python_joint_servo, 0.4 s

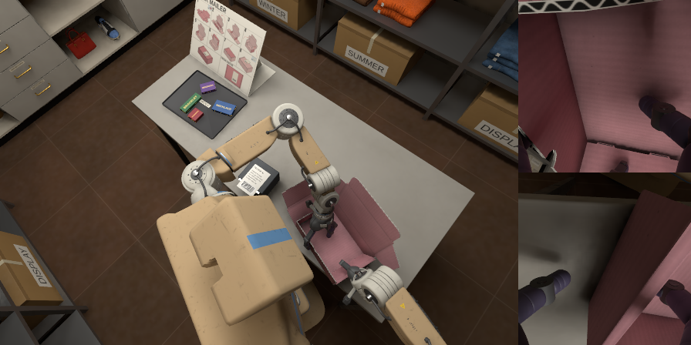R joints 88 24 -95 123 -79 -17 78, 330 -126 34, 16 16 -97, -35 93 9, 65, tips 0 -40 141, 0 41 141. L joints 96 13 -112 107 -47 9 8, 287 29 27, -20 -35 -91, 97 4 -23, 74, tips 0 41 144, 0 -49 146. Torso joints 457. Base. Camera 85 -104 1125, 11 40 -91, 88 -46 -9
right.servo_j([1.535, 0.413, -1.657, 2.145, -1.371, -0.302, 1.354])
right.gripper.move(0.065)
right.move_thumb(0.000, -0.040, 0.141)
right.move_index(0.000, 0.041, 0.141)
left.servo_j([1.680, 0.235, -1.954, 1.865, -0.827, 0.158, 0.143])
left.gripper.move(0.074)
left.move_thumb(0.000, 0.041, 0.144)
left.move_index(0.000, -0.049, 0.146)
torso.move(0.457)
base.move(0.000, 0.000, 0.000)

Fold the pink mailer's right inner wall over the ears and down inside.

right.servo_j([1.664, 0.298, -1.783, 2.078, -1.348, -0.093, 1.658])
right.gripper.move(0.062)
right.move_index(0.000, 0.038, 0.141)
left.servo_j([1.660, 0.228, -1.963, 1.831, -0.825, 0.189, 0.126])
left.gripper.move(0.077)
left.move_thumb(0.000, 0.048, 0.146)
left.move_index(0.000, -0.046, 0.146)
torso.move(0.456)
